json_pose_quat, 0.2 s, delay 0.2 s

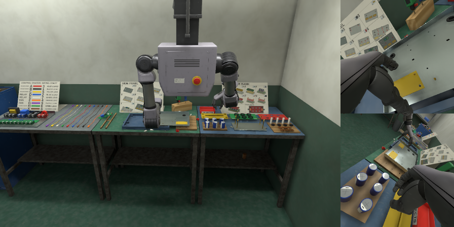R 525 -275 921, 0 -4 -100, 0 100 -4, 18, tips 15 30 124, 22 63 125, 5 63 125, -12 64 121, -32 64 109. L 445 260 846, 2 -3 -100, -99 -12 -1, 96, tips 15 12 123, 26 -105 125, 5 -105 125, -16 -105 122, -39 -100 104. Base. Camera -1154 15 1599, 91 6 -40, 6 -100 -1
{"right": {"position": [0.525, -0.275, 0.921], "rotation": [0.001, -0.001, 1.000, -0.018], "gripper": 0.018, "thumb": [0.015, 0.030, 0.124], "index": [0.022, 0.063, 0.125], "middle": [0.005, 0.063, 0.125], "ring": [-0.012, 0.064, 0.121], "little": [-0.032, 0.064, 0.109]}, "left": {"position": [0.445, 0.260, 0.846], "rotation": [0.007, 0.747, -0.665, 0.017], "gripper": 0.096, "thumb": [0.015, 0.012, 0.123], "index": [0.026, -0.105, 0.125], "middle": [0.005, -0.105, 0.125], "ring": [-0.016, -0.105, 0.122], "little": [-0.039, -0.100, 0.104]}, "base": [0.000, 0.000, 0.000]}

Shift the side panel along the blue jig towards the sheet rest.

{"right": {"index": [0.022, 0.064, 0.125], "middle": [0.005, 0.064, 0.125], "ring": [-0.013, 0.064, 0.122], "little": [-0.031, 0.065, 0.109]}, "left": {"position": [0.446, 0.260, 0.879], "thumb": [0.015, 0.009, 0.124], "index": [0.026, -0.102, 0.125], "middle": [0.005, -0.103, 0.125], "ring": [-0.016, -0.103, 0.122], "little": [-0.040, -0.099, 0.105]}}
